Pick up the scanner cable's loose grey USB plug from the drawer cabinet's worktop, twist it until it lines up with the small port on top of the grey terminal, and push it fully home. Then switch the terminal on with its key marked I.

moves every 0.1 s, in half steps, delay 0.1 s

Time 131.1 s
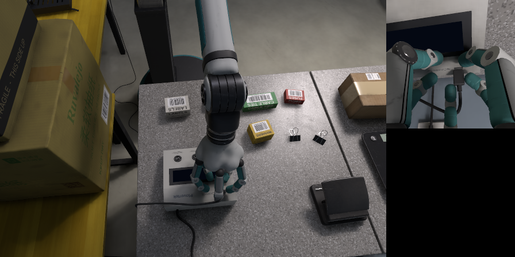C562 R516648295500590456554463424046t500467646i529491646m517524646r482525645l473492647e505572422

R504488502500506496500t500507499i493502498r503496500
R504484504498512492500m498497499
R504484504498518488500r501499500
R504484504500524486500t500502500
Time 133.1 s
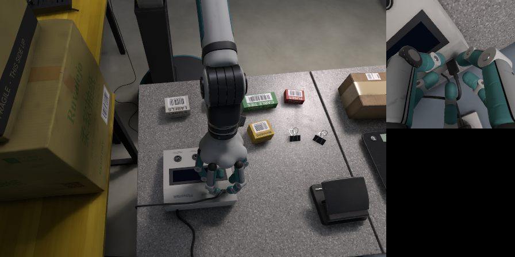C562 R518644295505589455508455411033t500476646i524493647m514520647r486520647l477493647e505567423

R500496500t500505500i495501500m497496500r503496500l505502500
Rt500505500i495502500m496495500r503496500l505502500
R500498502t500505500i495502500m496495500r503496500l505502500
R500496502t500505500i495502500m496495500r503495500l506502500
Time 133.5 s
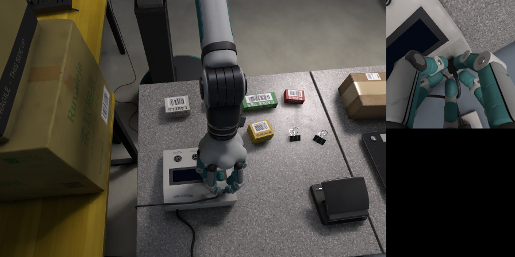C562 R518644295505589455508455411021t500482646i518494647m511515647r489516647l483495647e505568422

R500496500t500505500i495502499m496495499r503495499l506502499
Rt500505500i494502499m496495499r504495499l506502499
Rt500505500i495501500m496495499r504495500l506502500
Rt500505500i496501500m499500499r504496500l505501500
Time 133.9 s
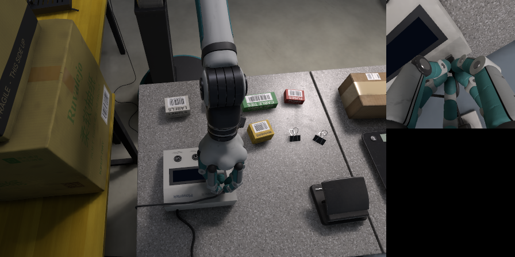C562 R518644294505589455508455411011t500488647i513496647m508510648r491511647l489497647e505569422

Rt500506500i495502500m499500499r505495499l507502502
Rt500507499i493502499r502498498l509502500
Rt500508498i492502501l510502498
Rt500510499i491502500l510502496
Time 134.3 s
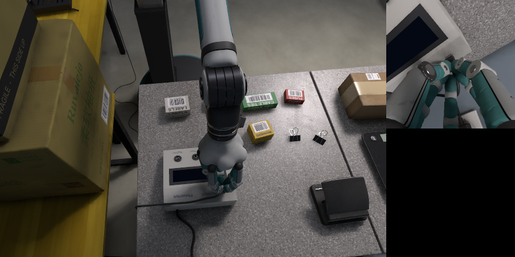C562 R518644294505589455508455411009t500490649i511497649m509511648r492511648l491498651e505569422

R500498502i490502498
Ri490502496
Rt500514493i485503493m493491495r507490494l515503493
Ri484503493m493491494l516502493
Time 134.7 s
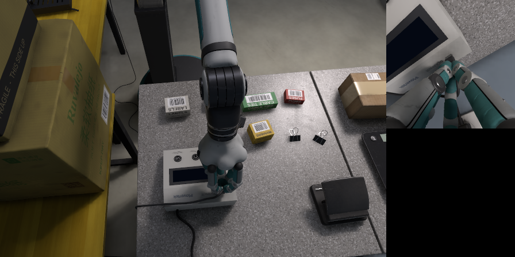C562 R518644294505589455508455411009t500492651i509499651m509512648r491512648l491500651e505569422

R500500504r507490494
R500502504l515502493
R500506504
R500508504
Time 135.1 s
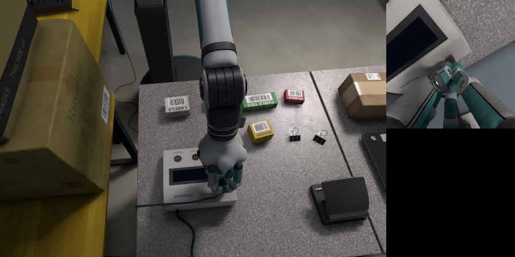C562 R518644294505589455508455411007t500493650i508500651m508511647r492512648l492500651e505569422

R500510506
R500512506
R500514506
R500516506
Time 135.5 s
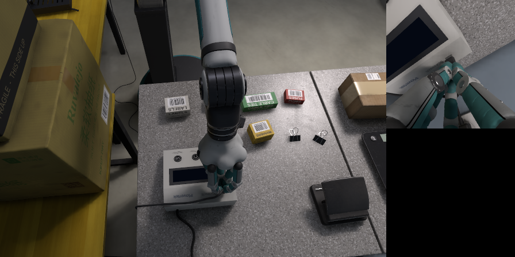C562 R518644294505589454508454411007t500493650i508500651m508512647r492512648l492501651e505568422

R500518506
R500520506
R500522508
R500522508
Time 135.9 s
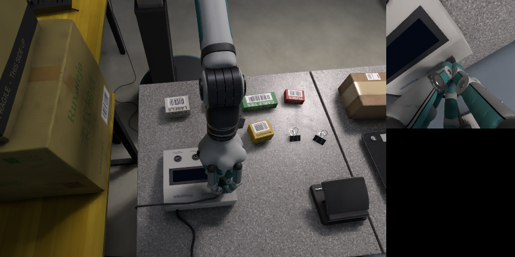C562 R518645294505589454508454412008t500493650i508501650m508512647r492512648l492501651e505568422

R500524508504500500500
R500526508
R500526508m493490494r507489493l515501493
R500526508m493490495r507490494
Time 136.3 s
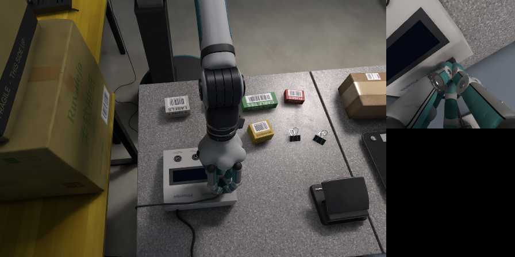C562 R518646295505589454508453412007t500494650i508501650m509512647r491511648l493502650e505568422

hold
Rl514500494
hold
hold
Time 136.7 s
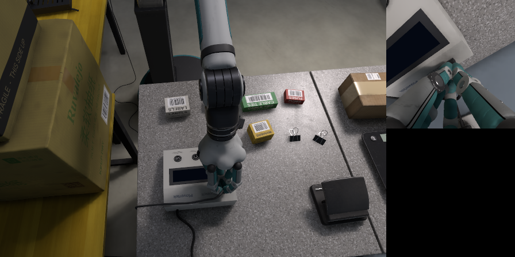C562 R518646295505588453508453412007t500494650i508501650m508512648r491511648l493502650e505568422

hold
hold
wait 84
R498520506l513500494
R500516506t500505496i493499496m496494496r504495495l507498497
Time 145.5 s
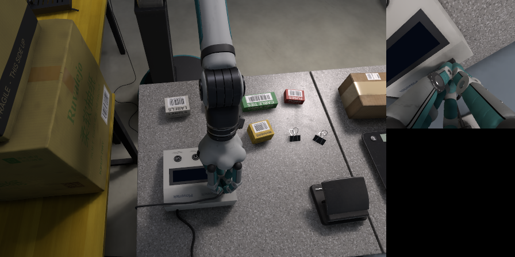C562 R518646295505588454508453412007t500494650i508501650m509512648r491511648l493503650e505568422

R500510506t500491498i507494498m503503498r498504498l492494499
R500506504t500480497i517491497m507510499r493511499l482490499
R500498504t500481498i519491498m508511500r492512500l481490497
R500490502t500486498i516494497m508511500r493510500l484493497
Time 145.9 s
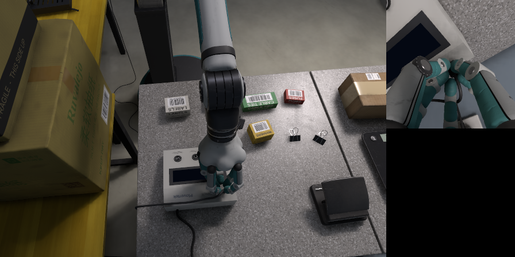C562 R518647295505589455508455411024t500481648i515496648m512517646r488517646l486497649e505569422

R500484504t500494499m503505500r496506500
R498486506i503499499m501501500r497505501
R498482514502500500500r497505502l498499500
R498480522506500500500r499502501
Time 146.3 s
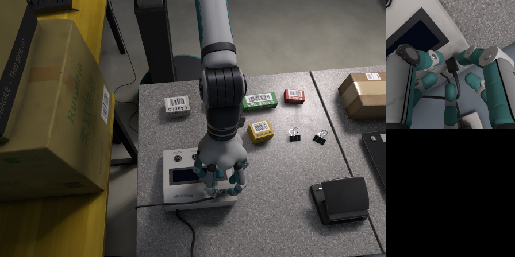C562 R518644296505590456508456411042t500471646i527491647m517524646r483524646l474492646e504566423

R497482534508500502500r500499500
R495488546508500502500r501498500
R493492554510500502500
R493498560512500502500
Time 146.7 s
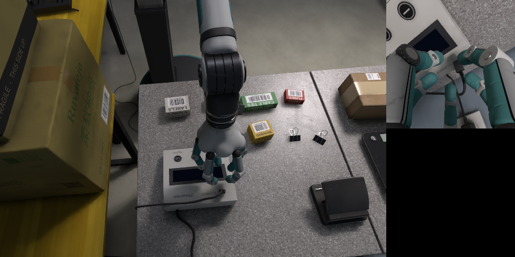C562 R517641305504592462508461408042t500471646i527491647m517523646r483523647l473491646e504553426

R493508562514500502500
R493512562514500502500
R493516554514500502500
R495516544514500502500
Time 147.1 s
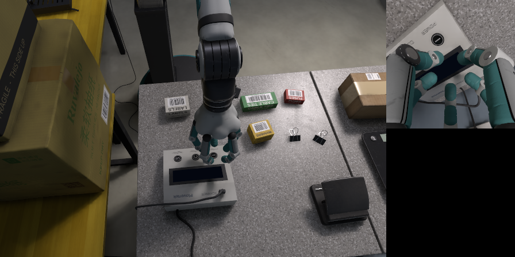C562 R515644317503596471509471405041t500471646i527491647m517523646r483523647l473491646e504544429

R497514532510500502500
R498510522508502502500
R500504512
R500502504502500500500
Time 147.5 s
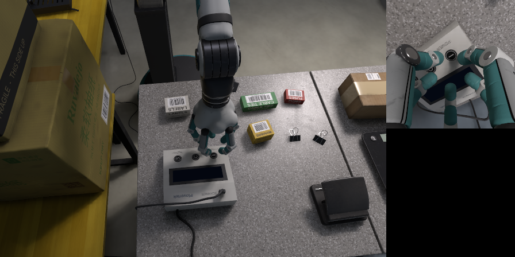C562 R515646322502597477508476403041t500471646i527491647m517523646r483523647l473491646e504543430

hold
R500498502
hold
Rt500508501i500501502m499499502r501500502l500501502
Rt500526498i498503504m499500506r503499504l501503505
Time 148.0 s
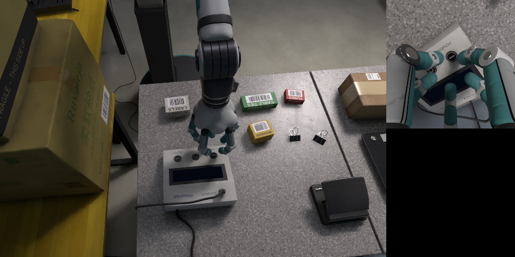C562 R515646322502597477509477403041t500472647i527491647m517523646r483523647l473491646e504544430

Rt500543490i498504507m497498508r504499507l496504508
Rt500542485i503503507m500501507r501503507l500506506
Ri497503503m497496502r503498503l503505503
Rr503496500
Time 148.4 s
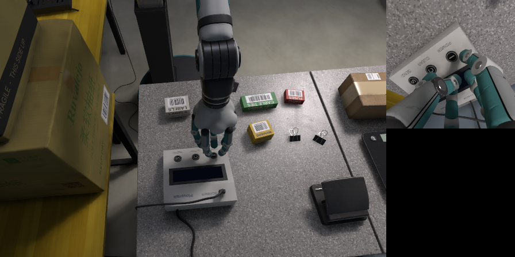C562 R515646322502597477509477403036t500519635i529495656m517524656r485525655l470497655e504544430

Rt500504496i497501500m497496500r502498500
Rt500499501i497501497m498497497r501497498l504501496
Rt500490507i495500486m497495486r502495486l506499484
Rt500486510i495498468m498496467r500496468l506496467
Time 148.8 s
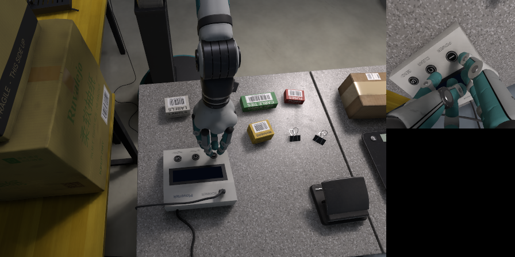C562 R515646322502597477509477403025t500520635i521497651m511516651r489518651l479499650e504544430

Rt500484510i504495460m504504459r495503459l497493460
Ri509495469m504508468r496506467l492494473
Rt500489507r498506482
Rt500493503
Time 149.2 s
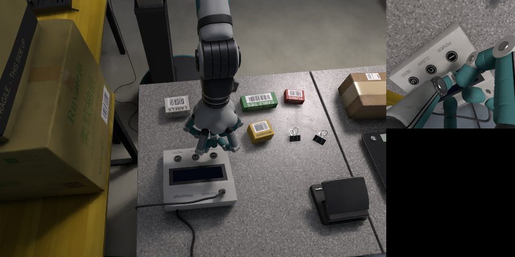C562 R515646322502597477509477403020t500506644i523493611m514519611r485520611l478493612e504544430

Rt500495502i502499498m501502498r499502498l497499497
R500500502
R502514498498500500500
R502528496496500500500
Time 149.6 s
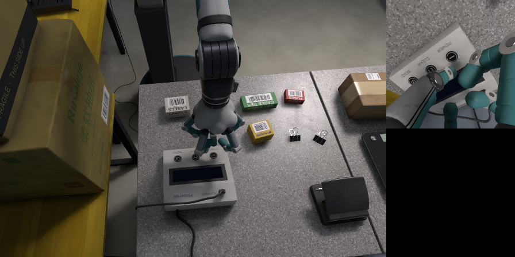C562 R515648322502597476509476403020t500500646i526492608m516522608r484522608l474492609e504545429

R502536494496500500500
R500532494496500500500
R500520498
R500504500
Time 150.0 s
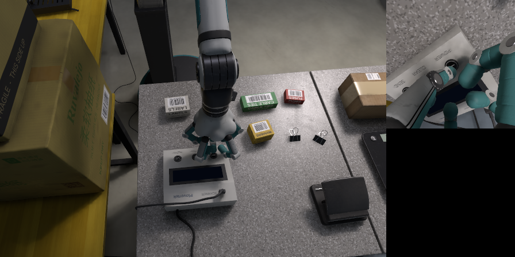C562 R515655320502597474509474404020t500500646i526492608m516522608r484522608l474492609e504548428

hold
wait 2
R500502502
R500506500
R500506500
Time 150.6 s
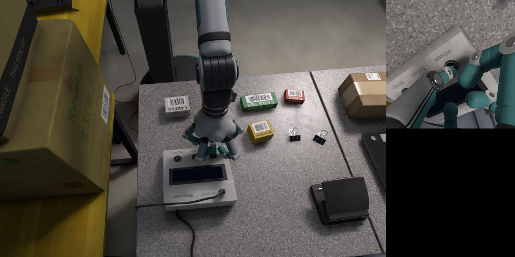C562 R515655320502597474509474404020t500500646i526492608m516522608r484522608l474492609e504549427

R500506500
R502506498
R502506498
R502506500
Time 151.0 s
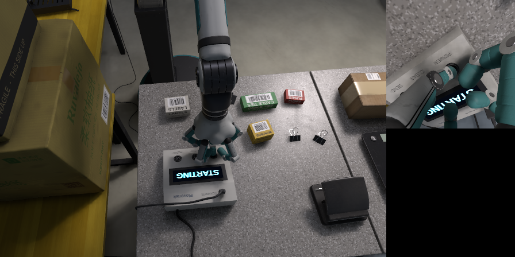C562 R515657320502597474509474404020t500500646i526492608m516522608r484522608l474492609e504551427

R500510500
R500498502t500499501
hold
hold
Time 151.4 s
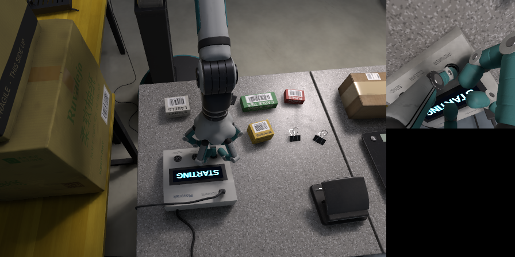C562 R515657319502597474509474404021t500501646i526492608m516522608r484522608l474492609e504551427

hold
Rt500498501
hold
R500492504
R500466512
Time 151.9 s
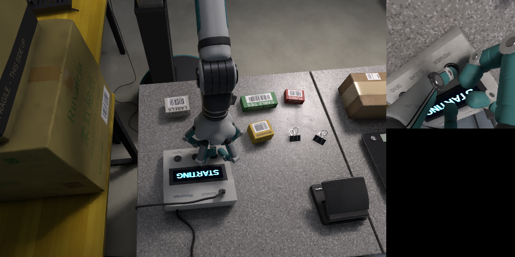C562 R515656320502597474509474404020t500500646i526492608m516522608r484522608l474492609e504550427

R498442520t500498501
R498430522t500501500
R498432522
R498432522
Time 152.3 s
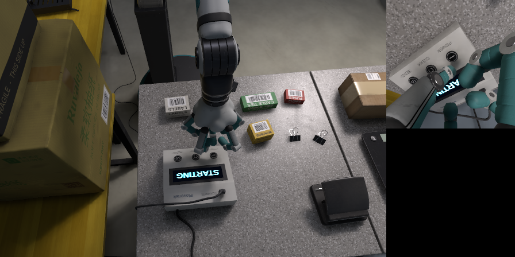C562 R514643324502596474509474404020t500500647i526492608m516522608r484522608l474492609e504539432

R498432522
R498432522
R500442518
R500468510
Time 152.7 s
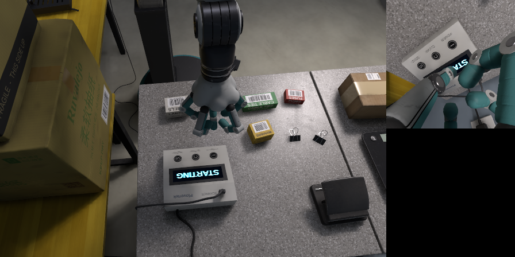C562 R514629328502596474509474404020t500500647i526492608m516522608r484522608l474492609e503529438

R500490504
hold
hold
Rt500498500i500500501m500500501r500500501l500500501
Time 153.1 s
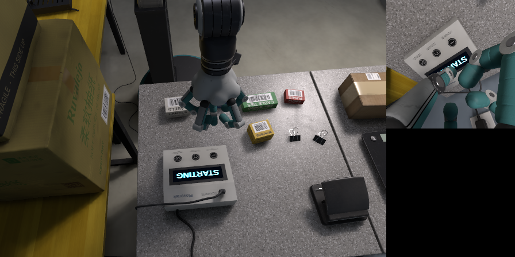C562 R514628328502597474509474404020t500500647i526492608m516522608r484522608l474492609e503529438

Rt500482506i505498515m503504515r497504515l495498514
Rt500450510i524492534m515520534r485520534l476492534
Rt500429504i548484536m530541536r471540536l452484536
Rt500432494i550484522m531542522r469542522l450484522
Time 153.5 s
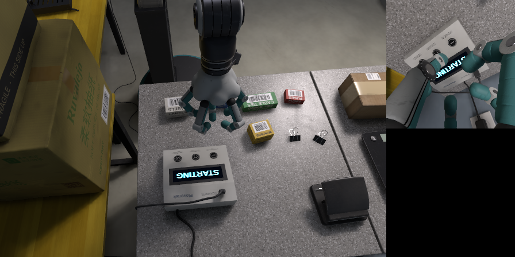C562 R514628328502597474509474404082t500454657i548484642m530541642r470541641l452484642e503529438

hold
Rt500480492i517494498m511515498r489515498l483494498
Rt500493497
Rl496499499
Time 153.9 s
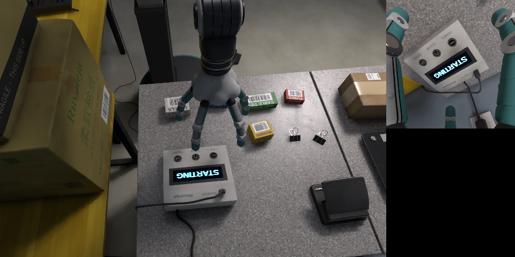C562 R514628328502597474509474404158t500411647i584473647m552571647r448571647l416472647e503529438

Rr499502500
Ri501500500
hold
hold
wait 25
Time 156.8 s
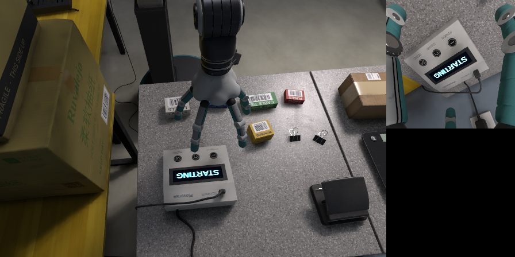C562 R514628328502597474509474404158t500410647i585472646m553573646r447573647l414472646e503529438

hold
hold
hold
hold
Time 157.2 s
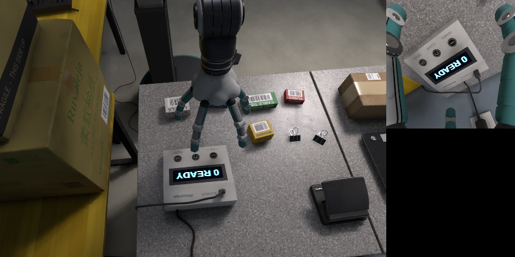C562 R514628328502597474509474404158t500410647i585472646m553573646r447573647l414472646e503529438

hold
hold
hold
hold
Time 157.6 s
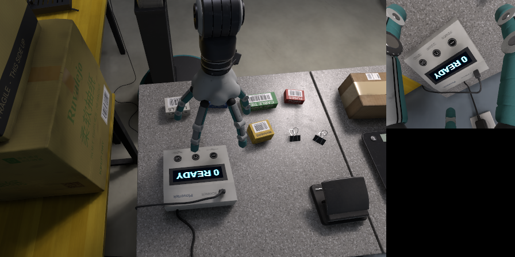C562 R514628328502597474509474404158t500410647i585472646m553573646r447573647l414472646e503529438

done
